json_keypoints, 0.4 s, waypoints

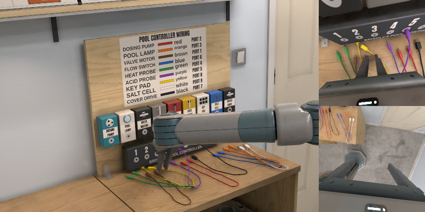R 424 -378 560, 0 0 -100, 0 -100 0, 128. L 758 348 25, 42 0 -91, -1 -100 0, 23. Base. Camera -643 1184 783, 82 -49 -29, -53 -85 -5
{"right": {"points": [424.4, -377.6, 680.0, 424.4, -303.5, 560.1, 424.1, -451.5, 560.0]}, "left": {"points": [707.4, 348.5, 133.7, 757.9, 326.8, 25.0, 758.3, 369.4, 25.0]}, "base": [0.0, 0.0, 0.000]}

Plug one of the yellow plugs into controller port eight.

{"right": {"points": [424.2, -378.0, 680.0, 424.2, -303.7, 560.2, 423.9, -451.7, 559.9]}, "left": {"points": [720.3, 347.5, 140.4, 771.0, 325.8, 31.7, 771.4, 368.4, 31.8]}, "base": [0.1, 0.0, 0.000]}
